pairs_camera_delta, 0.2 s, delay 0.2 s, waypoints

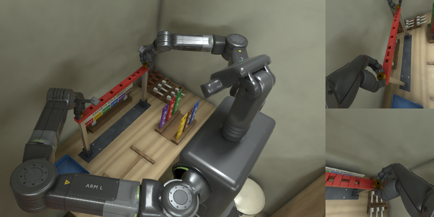R -82 -223 1277, -11 66 75, -53 -67 51, 19, tips 14 30 124, 24 66 126, 6 62 124, -10 41 57, -22 41 52. L -333 20 1021, -11 66 74, 5 75 -66, 20, tips 16 -30 124, 24 -63 125, 6 -65 125, -10 -41 57, -21 -41 52. Base. Camera 1127, 11 -66 -74

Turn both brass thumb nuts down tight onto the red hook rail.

R: position x=+0 y=-1 z=-1 rotation rx=-4.9 ry=+26.9 rz=+30.3 grip=-15 thumb thumb_x=+4 thumb_y=+14 thumb_z=-4 index index_x=-1 index_y=-10 index_z=-3 middle middle_x=-1 middle_y=-4 middle_z=-1 ring ring_x=+0 ring_y=+0 ring_z=+0 little little_x=+0 little_y=+0 little_z=+1 | L: position x=-1 y=-1 z=+1 rotation rx=-4.6 ry=+27.1 rz=+30.6 grip=-14 thumb thumb_x=-2 thumb_y=-10 thumb_z=-3 index index_x=-1 index_y=+5 index_z=-2 middle middle_x=+1 middle_y=+6 middle_z=-2 ring ring_x=+0 ring_y=-2 ring_z=-2 little little_x=+0 little_y=-1 little_z=-1 | base forward=+0 left=+0 turn_left=+0.0
